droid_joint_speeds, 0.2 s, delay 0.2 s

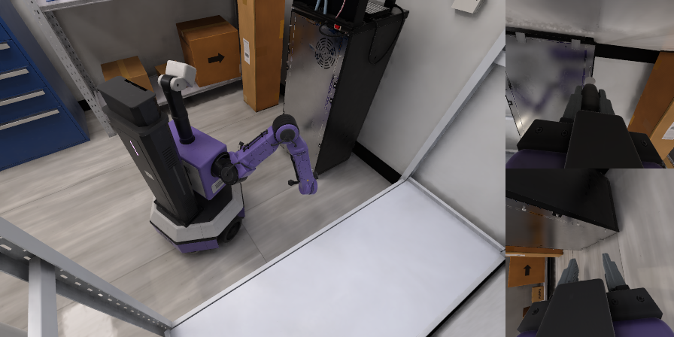R joints 145 25 -45 123 -100 76 57, 440 -445 294, 80 32 -50, -21 -64 -74, 47. L joints 33 21 99 73 -89 49 109, 587 2 109, 92 -39 -4, 39 92 7, 29. Torso joints 96. Base. Camera -403 -727 1312, 51 41 -76, 60 -80 -3

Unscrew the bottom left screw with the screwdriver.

[-0.01, 0.01, 0.00, 0.00, 0.00, 0.00, -0.01, 0.50, -0.05, 0.05, 0.04, 0.07, -0.01, -0.04, 0.83, 0.79, 0.003, 0.000, 0.000, 0.00]
